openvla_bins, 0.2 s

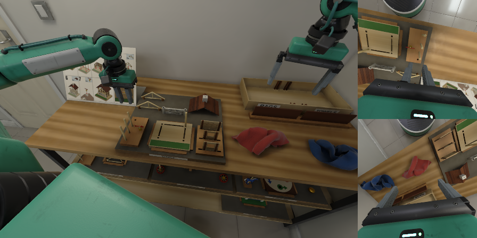R 339 -102 455, 0 69 73, -90 -32 30, 110. L -207 -75 596, 1 69 73, -99 -10 10, 26. Camera 573, 0 -69 -72

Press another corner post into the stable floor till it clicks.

128 128 128 128 128 128 255 122 151 153 128 128 128 60
